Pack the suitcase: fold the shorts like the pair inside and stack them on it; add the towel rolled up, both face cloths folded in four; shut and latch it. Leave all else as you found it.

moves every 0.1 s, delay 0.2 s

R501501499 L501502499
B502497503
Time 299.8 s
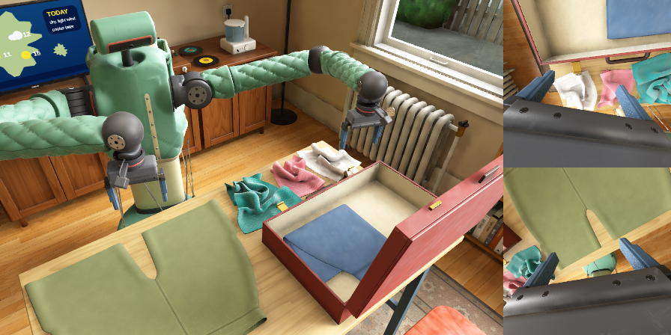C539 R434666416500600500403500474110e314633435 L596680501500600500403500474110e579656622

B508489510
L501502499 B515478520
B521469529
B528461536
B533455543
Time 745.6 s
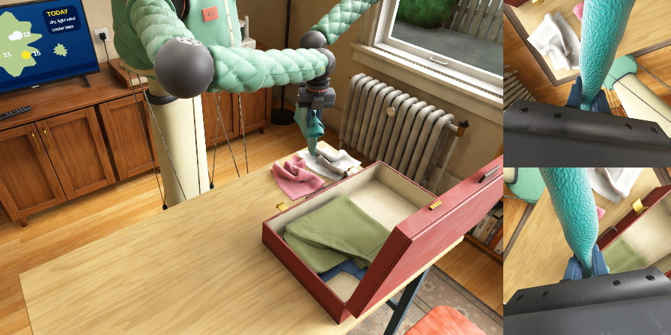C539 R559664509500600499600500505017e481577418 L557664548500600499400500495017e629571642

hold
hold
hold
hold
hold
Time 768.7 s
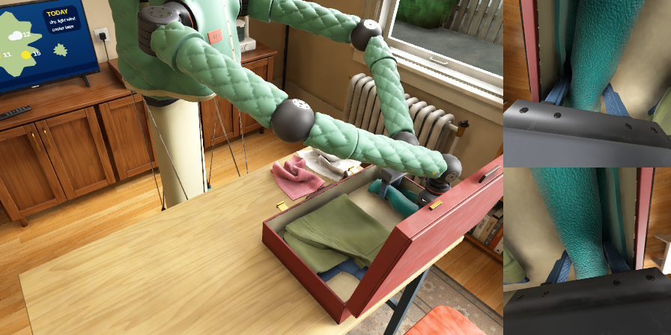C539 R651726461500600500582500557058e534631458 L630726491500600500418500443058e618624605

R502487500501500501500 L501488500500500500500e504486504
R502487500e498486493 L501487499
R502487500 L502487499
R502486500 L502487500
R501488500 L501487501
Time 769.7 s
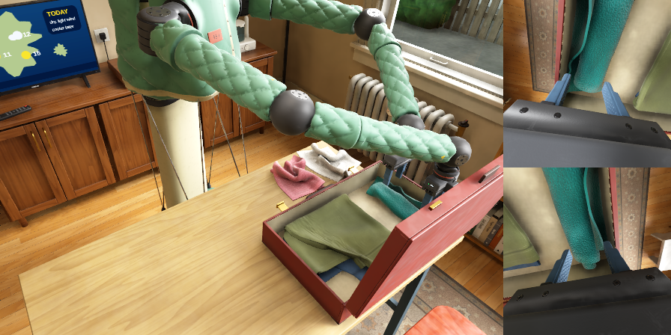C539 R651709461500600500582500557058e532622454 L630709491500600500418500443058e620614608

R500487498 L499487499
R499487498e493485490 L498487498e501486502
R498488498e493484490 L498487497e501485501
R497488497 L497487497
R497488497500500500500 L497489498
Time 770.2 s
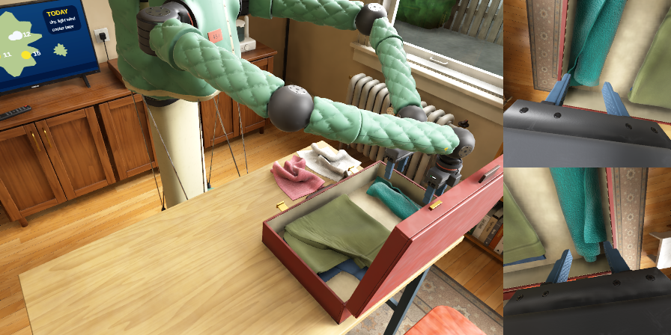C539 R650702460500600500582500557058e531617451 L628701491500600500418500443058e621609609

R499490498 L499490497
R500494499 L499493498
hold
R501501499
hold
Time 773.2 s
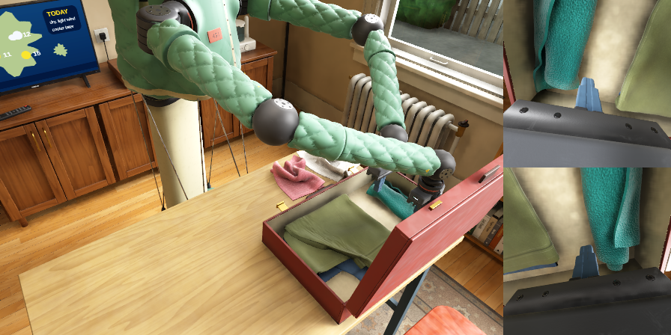C539 R638718452500600500582500557000e521624443 L615718484500600500418500442000e617620600

R501519500 L502518500e499505499
R503517501 L503516501
R505515503 L504514502
R509509505 L507509505
R512505508 L512505508
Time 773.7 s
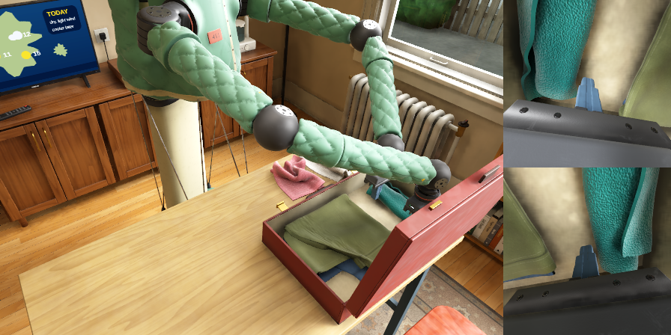C539 R638726452500600500582500557000e523629446 L615726484500600500418500442000e616624599

R514502509e508496507 L515502509
R514501508e509495507 L514501509
R511501506 L511501507
R508501505 L508501504
R505501503 L504501502
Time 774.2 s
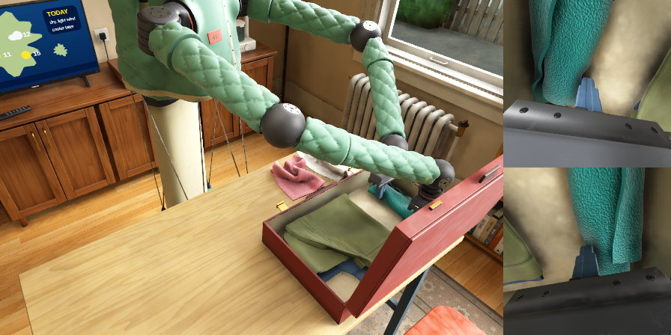C539 R644728455500600500582500557000e528630452 L621727488500600500418500442000e617624603

hold
hold
hold
R498500497 L498500497
R495497495500500501510 L495498494500501500510e500492496
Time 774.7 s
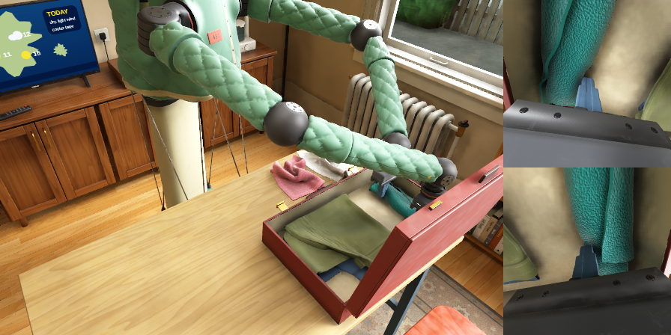C539 R645727456500600500582500557000e529630453 L622727489500600500418500442000e617624604

R494492494500499500507 L494492494500501500507
R495486496500499500507 L495487496500500500509
R497481496 L496482497
R499479498500500500509 L497479498500500501509
R499480499e492482488 L499478499e504482503
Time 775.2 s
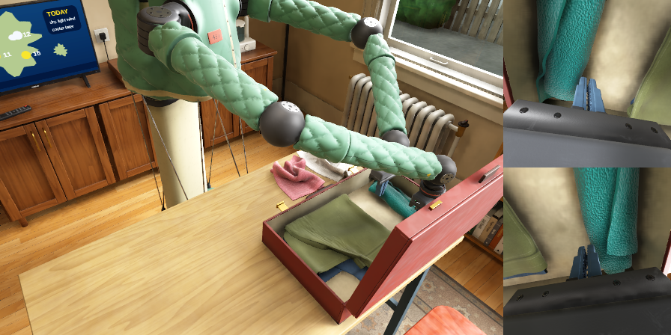C539 R642720454500600500582500558008e525626447 L619721487500600500418500443008e618620602

R499480499500500501508e494482490 L500480499500500500508
R500479499e494483491 L500480499
R501481500501500500507e494485491 L500480499500500500507
R501480500 L500480499
R500480500500500500508 L501480500500500501508
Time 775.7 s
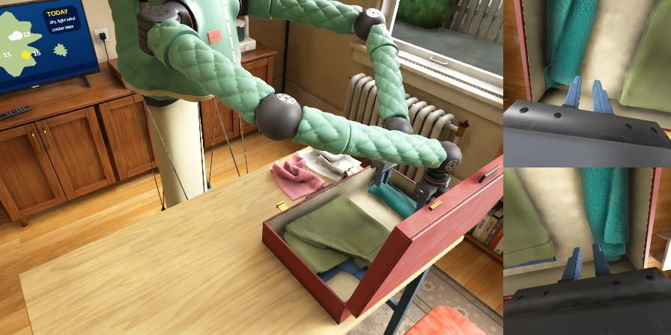C539 R641708453500600500582500558028e523619444 L618708486501600500418500443028e619613603

R501480499 L501479500
R502480499500500501504 L501480500501500500504
R502484501 L501485500
R501490501 L502490500500500500500
R501496500 L502496500
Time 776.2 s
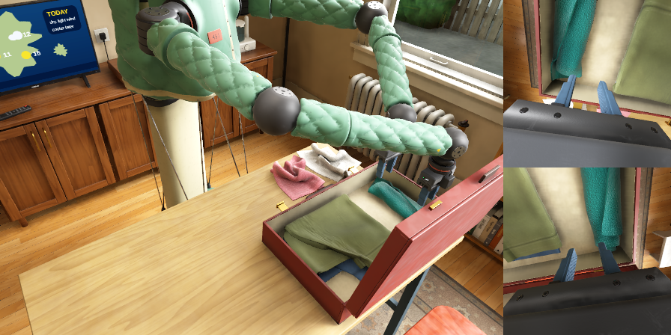C539 R641697453500600500581500558040e522613441 L618697486500600500418501443040e620607605

L501500500
hold
hold
R496502507e493492493 L495502507e502492507
R490502515500499500500 L488502515500502501500e505490516
R483501523500498500500 L481501525500504501500
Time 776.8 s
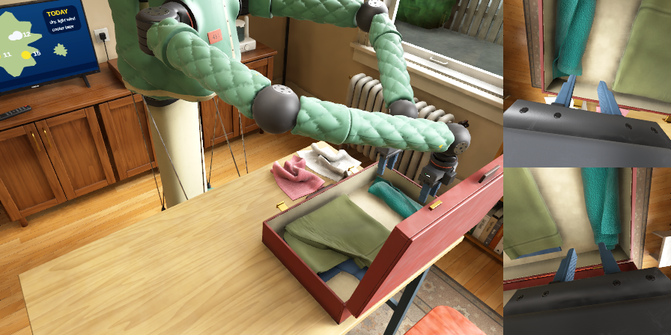C539 R641695453499600500582500558040e521612441 L618695486500600500418500443040e620606606

R478501528500498500500 L476502531500504500500
R476501531500498500500e482492485 L473503532500504500500
R475502531500497500500e484491487 L473504532500505501500e507492526
R475503531500497500500e485492488 L473505533500505501500e505492525
R476503531501498501500e487494490 L474505532500504501500e504494524
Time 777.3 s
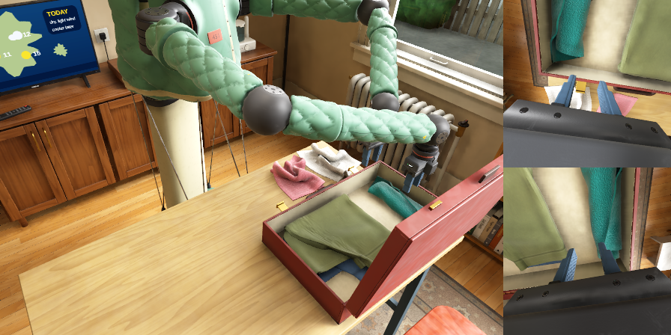C539 R629695468500600499579500561040e513609434 L605696501500600500414500449040e624603620

R475503532501498501500e488496491 L473506533500504501500
R476502531500497500500e488493491 L474505532500505500500
R474503532500496500500 L472506532501505500500
R473504533501495501500 L472507533501505501500e502498520
R473505533501495501500 L472507532500506501500e502497521
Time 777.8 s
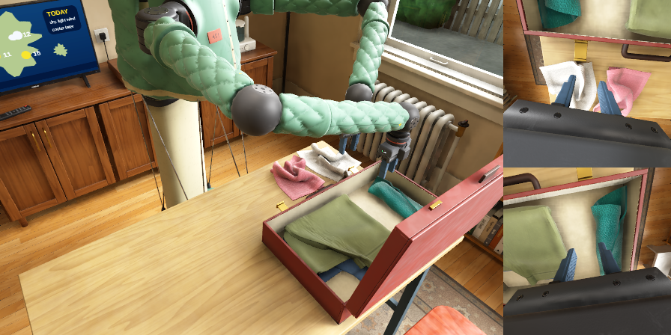C539 R615695485501600499576500565040e508608430 L589698519501600499410500457040e626602632

R472508533500495501500 L471509533500506501500e501499518
R472510533500494501500 L471511533501506501500e501501517
R474510531501494500500e497498498 L474511531500506500500e501502516
R475513530501495500500e498503499 L476513530500506500500e500503516
R476515529500495501500e500507500 L478515529501506501500e499505514
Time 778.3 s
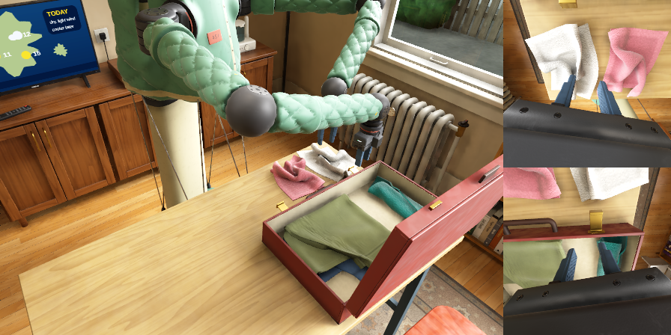C539 R599698503500600499569500573040e506608429 L573701537500600500406500467040e627603642

R480522526500496501500e502509502 L481519526501505501500e500509512
R483529523500497500500e503512503 L484523524500503500500e500512512
R487527518501498500500 L488521518500502500500e500510509
R492522512 L492517513
R496513505500499500500 L496510506
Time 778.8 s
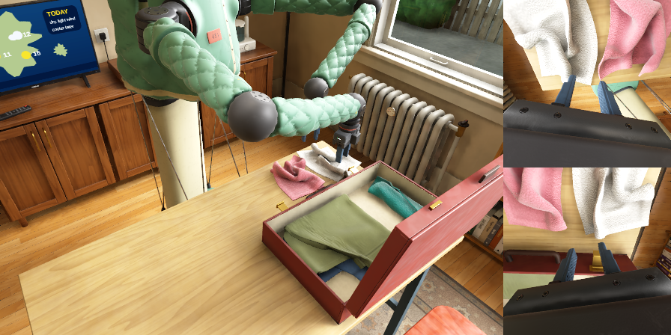C539 R587709518501600500563500577040e508615431 L562711552500600500403500475040e627609648

hold
hold
hold
hold
hold
hold
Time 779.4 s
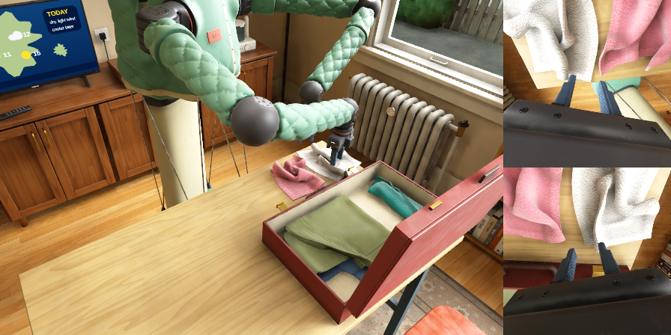C539 R586713520501600500562500578040e509616432 L561714555500600500403500476040e627610649

R500502499 L501501498
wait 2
R501501499
hold
R501503498 L501503501
R501506497500499501500 L502506503
R501510496 L502509505
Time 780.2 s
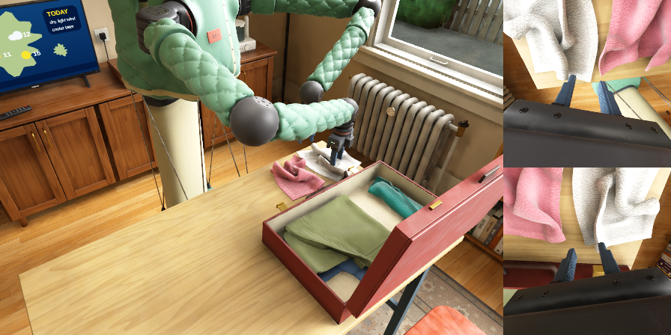C539 R585713520501600500562500578040e508616432 L561714555500600500403500476040e627610649

R502513496500498500500 L503512507500499500500
R502515495500498500497 L503514507500498500497
R502516495500498500500 L503514506500498500500
R501516496500498500500 L502514505500498500500
R501515497500498500500 L501514502
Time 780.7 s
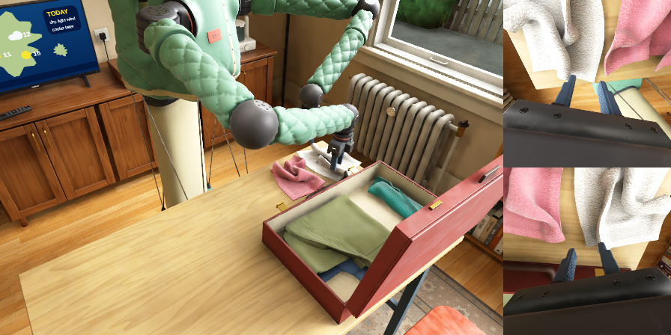C539 R586719518500600500560500580038e508620432 L562720558500600500404500474037e626614652

R501516498 L501514500500499500500e499506498
R501518500500499500500 L501515500e499505496
R501518500 L501515500
R501515500 L501514499
R503512503 L501512499
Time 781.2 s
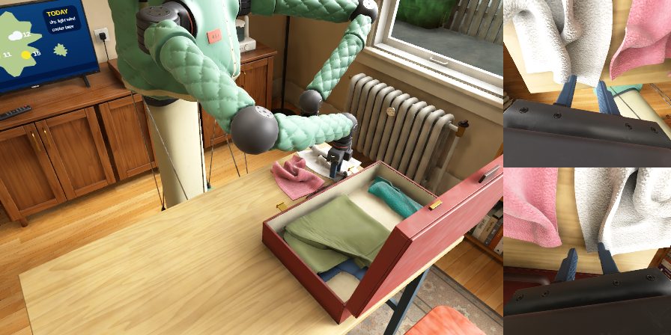C539 R586727517500600500558500582037e509624433 L562727559500600500404500472037e626618652

R505509506e506499504 L500510500
R506506508 L500507500
R507504508 L501505499
R505503506 L501503499
hold
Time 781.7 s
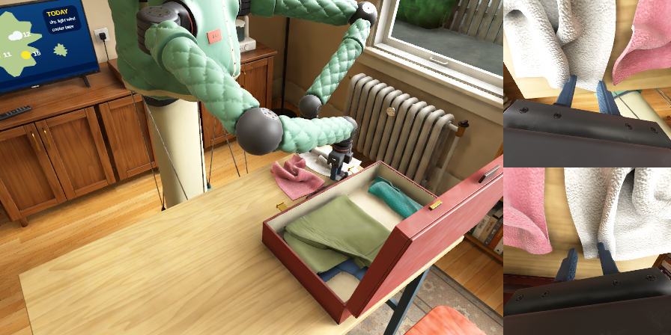C539 R588731521500600500558500582037e512626436 L562731559500600500404500472037e626621651

hold
hold
hold
R501496499501500500497
R500491498501500500493
R500489497
